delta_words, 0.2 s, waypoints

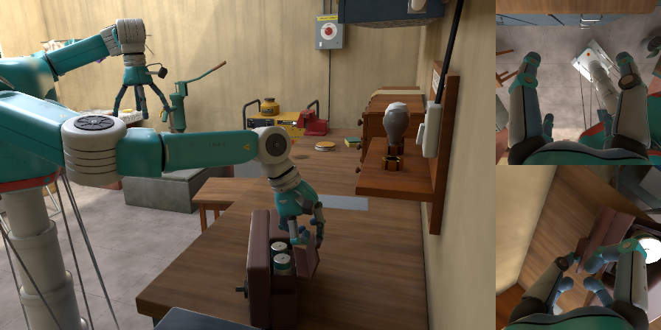R 114 374 643, 41 91 -3, -76 37 53, 8, tips 0 -2 124, 19 0 91, 0 19 91, -19 0 91. L -311 171 1044, 0 100 0, 38 0 -92, 126, tips 0 73 123, 73 0 123, 0 -73 123, -73 0 123. Camera 1386, -2 32 95, 100 5 0

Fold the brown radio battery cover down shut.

R left 21 up 16 away 1 tipaway 0 close 2t500502499i500500500m500500500r500500500 L right 0 tipaway 0
